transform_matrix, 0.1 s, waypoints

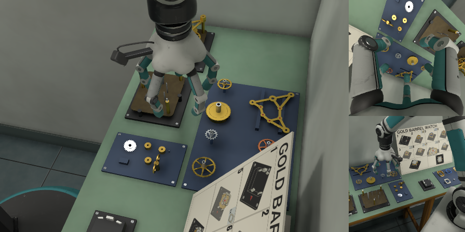R 546 -115 151, -1 0 -100, 82 57 -1, 99, tips 0 -60 147, 54 -17 147, 33 45 147, -33 45 147, -54 -17 147. Base. Camera 421 -609 711, 14 61 -78, 95 -30 -6
matrix: -0.573 0.820 -0.006 0.546 0.820 0.573 0.000 -0.115 0.003 -0.005 -1.000 0.151; gripper: 0.099; thumb: 0.000 -0.060 0.147; index: 0.054 -0.017 0.147; middle: 0.033 0.045 0.147; ring: -0.033 0.045 0.147; little: -0.054 -0.017 0.147
base: 0.000 0.000 0.000

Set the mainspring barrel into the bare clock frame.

matrix: -0.492 0.871 0.001 0.558 0.871 0.492 -0.002 -0.110 -0.002 0.000 -1.000 0.140; gripper: 0.089; thumb: 0.000 -0.054 0.147; index: 0.049 -0.016 0.147; middle: 0.030 0.041 0.147; ring: -0.030 0.041 0.147; little: -0.049 -0.016 0.147
